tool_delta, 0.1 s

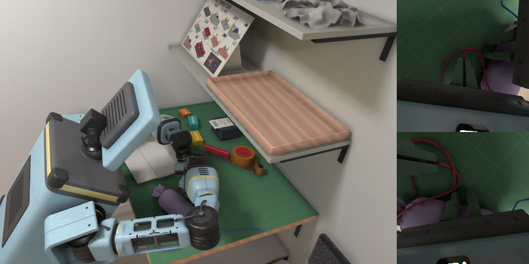R 47 1013 927, -4 100 2, 94 4 -35, 18. L 39 1001 1007, 25 86 -44, -51 -27 -82, 2. Base. Camera 1861, 4 58 82, 100 -7 0

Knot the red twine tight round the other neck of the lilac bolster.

R499500500500500503500 L500500500500500500502 B500500500
